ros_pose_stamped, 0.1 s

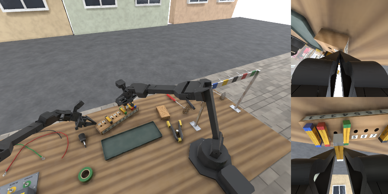R 536 -168 903, 48 16 -86, -32 95 0, 15. L 502 39 849, -12 -80 -59, 91 15 -39, 0. Camera -83 -35 1478, 70 -32 -64, -42 -91 0
right_pose: {position: {x: 0.5357, y: -0.1684, z: 0.9025}, orientation: {x: -0.157, y: 0.952, z: 0.044, w: 0.259}}
right_gripper: {position: 0.0146}
left_pose: {position: {x: 0.5017, y: 0.0386, z: 0.8492}, orientation: {x: 0.512, y: 0.731, z: -0.405, w: 0.200}}
left_gripper: {position: 0.0000}

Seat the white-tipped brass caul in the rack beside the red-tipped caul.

right_pose: {position: {x: 0.5360, y: -0.1703, z: 0.8974}, orientation: {x: -0.158, y: 0.952, z: 0.043, w: 0.258}}
right_gripper: {position: 0.0046}
left_pose: {position: {x: 0.5015, y: 0.0386, z: 0.8492}, orientation: {x: 0.513, y: 0.731, z: -0.404, w: 0.200}}
